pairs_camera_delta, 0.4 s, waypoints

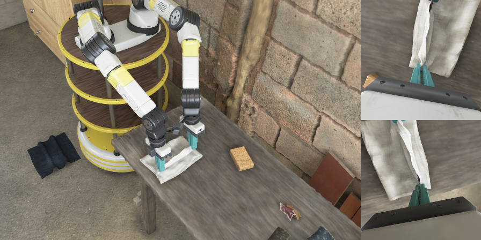R -81 197 1639, 5 76 65, 63 48 -61, 3. L 54 110 1724, 5 76 65, -62 -49 62, 7. Camera 1379, 3 -69 -73

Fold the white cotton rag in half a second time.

R: position x=+8 y=+23 z=+7 rotation rx=-0.4 ry=+0.0 rz=-0.1 grip=-3 | L: position x=+9 y=+23 z=+6 rotation rx=-0.3 ry=+0.3 rz=-0.2 grip=-7
